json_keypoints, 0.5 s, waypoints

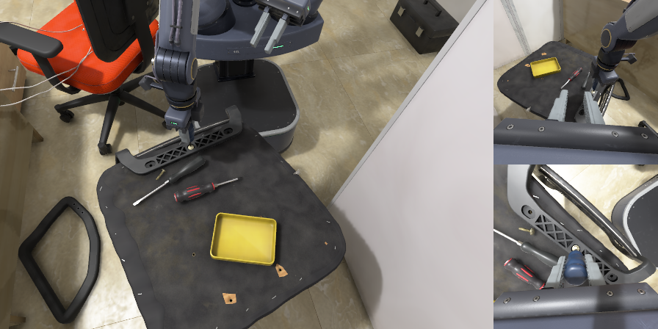R 448 -273 626, 0 0 -100, -87 49 0, 30. L 399 -77 837, 56 -59 -57, -73 -69 0, 26. Camera 943 -277 1275, -48 17 -86, 25 97 6
{"right": {"points": [448.1, -273.0, 746.4, 470.3, -285.5, 626.4, 426.3, -261.1, 626.3]}, "left": {"points": [331.7, -5.9, 905.6, 382.4, -93.2, 836.7, 416.1, -61.3, 836.7]}}

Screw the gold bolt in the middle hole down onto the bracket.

{"right": {"points": [449.4, -272.8, 746.8, 457.8, -267.1, 626.8, 441.5, -278.7, 626.8]}, "left": {"points": [331.8, -5.7, 905.3, 382.4, -93.1, 836.5, 416.1, -61.3, 836.5]}}
